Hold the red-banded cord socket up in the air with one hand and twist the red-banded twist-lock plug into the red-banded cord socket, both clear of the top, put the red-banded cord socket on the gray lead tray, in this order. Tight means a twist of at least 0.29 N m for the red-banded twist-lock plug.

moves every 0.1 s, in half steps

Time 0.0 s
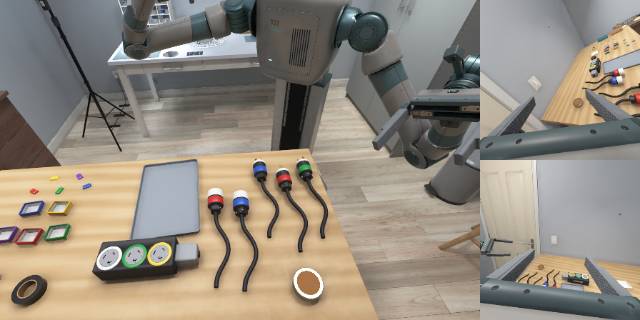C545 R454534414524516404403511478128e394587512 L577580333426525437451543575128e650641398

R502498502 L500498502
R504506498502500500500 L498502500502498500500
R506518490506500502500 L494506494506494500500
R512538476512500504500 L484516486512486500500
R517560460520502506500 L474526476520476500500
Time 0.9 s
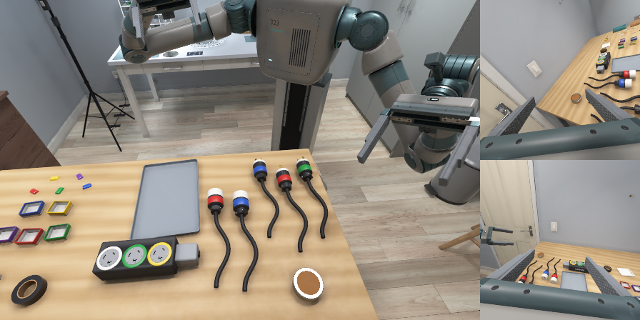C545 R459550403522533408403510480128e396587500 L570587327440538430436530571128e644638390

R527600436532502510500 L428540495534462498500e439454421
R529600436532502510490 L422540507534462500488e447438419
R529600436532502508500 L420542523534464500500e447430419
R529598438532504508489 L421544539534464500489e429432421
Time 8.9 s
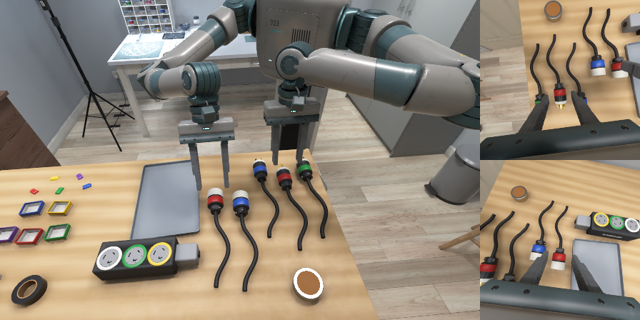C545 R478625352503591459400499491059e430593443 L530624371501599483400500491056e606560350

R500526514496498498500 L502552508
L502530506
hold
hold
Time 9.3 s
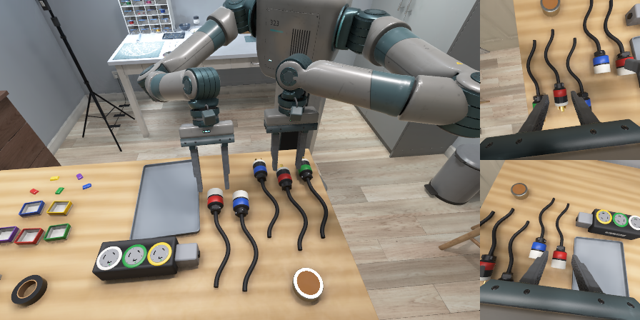C545 R478628353504591458400500491059e428596445 L530629372501598483400500493056e607564350

L500500502
R500498502
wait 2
R500510500 L500508502500502498500
R500524496500502500500 L500520502
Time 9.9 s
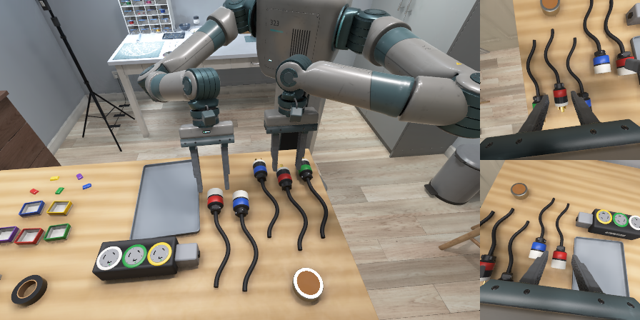C545 R478629353504591458400500491059e428596445 L530630371501598483400500493056e607565350

R500546492 L500540500
R500562488 L500556498e502532500
R500570488 L500564496e504534500
R500564488 L502562496
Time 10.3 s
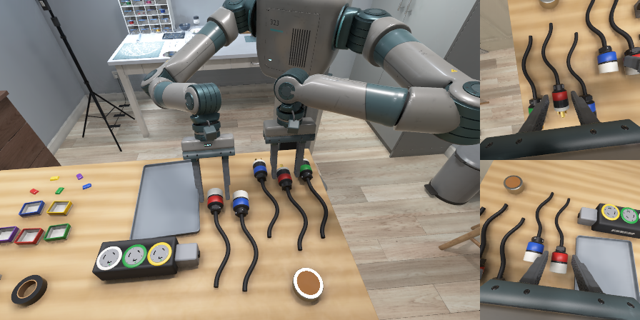C545 R478638351504591458400500491059e430601446 L530639371502599483400501494056e606569350

R502550492 L502548498
R500532494 L500532500
R500516498
hold
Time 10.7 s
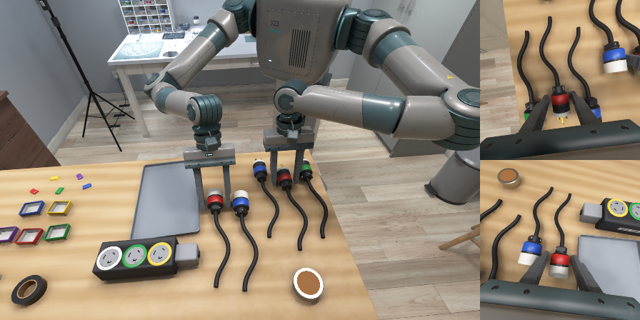C545 R478644349504591458400500491059e431604447 L530644370502598483400501494056e607572350

hold
hold
R500498504500500500460 L500498502500500500460
R500498504500500500460 L500498502500500500460
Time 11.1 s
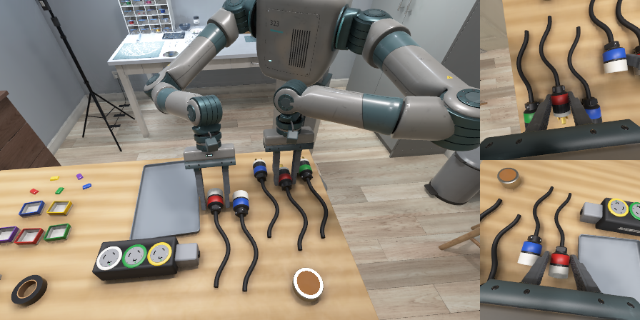C545 R478644350504591458400500491044e431604447 L530644370502598483400501494041e607573350

R500498504500500500460 L500498502500500500460
R500498502500500500490
R500498502500500500490
R500498502500500500490
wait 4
R500482502 L500482502
R500462502 L500462502
R500428502 L500428502
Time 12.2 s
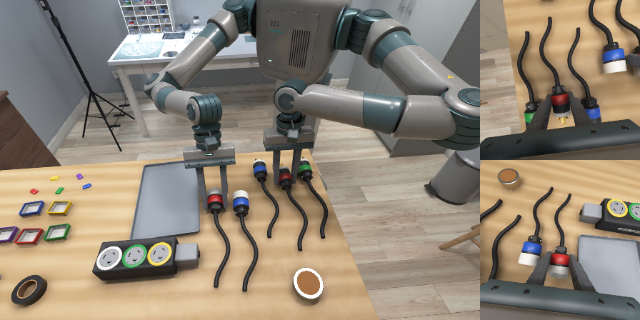C545 R478643349503591458400500492044e431604446 L530643370502599483400500494041e607572350

R502400504 L500398502
R504386504500500498500 L500378500496506500500
R510390504502500496500 L500370498492512500500e500420502
R516410502506500492500 L500374492486524502500
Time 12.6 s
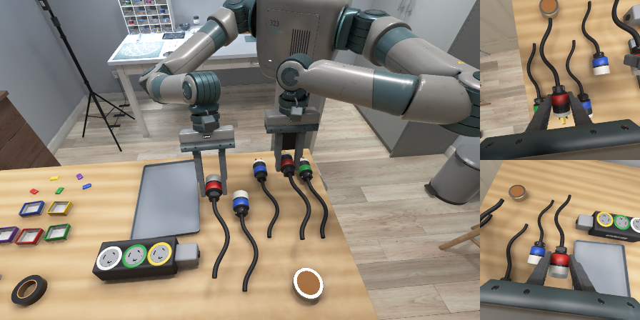C545 R479627350504591458400501491044e430595443 L530626370501598482400500496041e607562350

R522428500508500490500 L500378486482532504500
R526446500510500488500 L502386484480540504500
R526456500510500486500 L504392482478544504500
R522460500510500486500 L506398484476544504500
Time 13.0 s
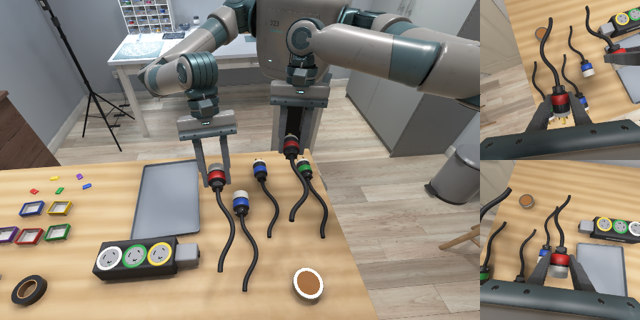C545 R483618349510592463401507492044e433589439 L530608367494596473401498516041e611551351

R520464500510500484500 L506402486474546506500
R518466500508500484500 L506404488474546506500e546458513
R516468500508500484500 L508410490474546506500e552462515
R514470500510500486500 L508414494476546506500
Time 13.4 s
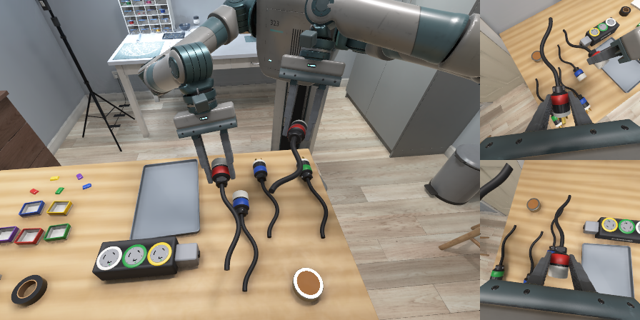C545 R486613349518593468402516492044e435586437 L531593364483591463408499540041e618544353

R512472500510500486500 L510418494476546506500
R512474500510500486500 L510422496476546506500
R510474502510500484500 L510428498476546506500
R510474502510500484500 L510432500474546506500
